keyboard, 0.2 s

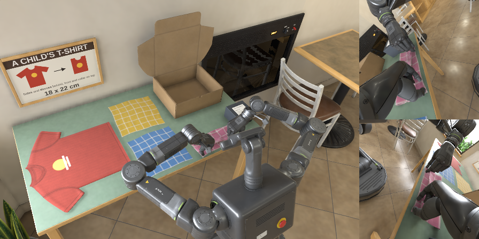R 341 1142 1004, 0 100 0, -88 0 -47, 9, tips 15 30 125, 15 65 125, 6 43 74, -10 40 66, -21 39 59. L 183 1142 906, 0 100 1, -78 1 -63, 10, tips 15 -29 124, 15 -64 125, 6 -43 74, -10 -40 66, -21 -39 59. Base. Camera 1157, 3 71 70, 100 -4 0

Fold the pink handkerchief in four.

R> a2 s2 x6 thumb 0 3 0 index 0 -3 0 L> d2 w2 x5 thumb 0 -2 0 index 0 3 0
